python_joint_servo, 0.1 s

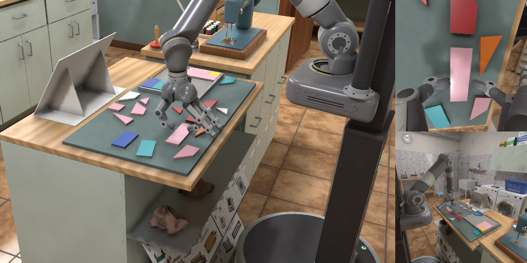R joints -17 42 28 108 -36 48 -142, 437 330 37, -9 -1 -100, -99 -13 10, 43, tips 0 -34 158, 30 125 157, 0 32 160, -30 125 157. Torso joints 780. Base. Camera -215 1496 756, 40 -78 -48, -88 -48 5
arm.servo_j([-0.302, 0.728, 0.484, 1.879, -0.627, 0.840, -2.477])
arm.gripper.move(0.043)
arm.move_thumb(0.000, -0.034, 0.158)
arm.move_index(0.030, 0.125, 0.157)
arm.move_middle(0.000, 0.032, 0.160)
arm.move_ring(-0.030, 0.125, 0.157)
torso.move(0.780)
base.move(0.000, 0.000, 0.000)

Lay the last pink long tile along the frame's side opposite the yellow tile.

arm.servo_j([-0.309, 0.750, 0.474, 1.878, -0.634, 0.816, -2.462])
arm.move_index(0.030, 0.124, 0.157)
arm.move_middle(0.000, 0.032, 0.161)
arm.move_ring(-0.030, 0.124, 0.157)
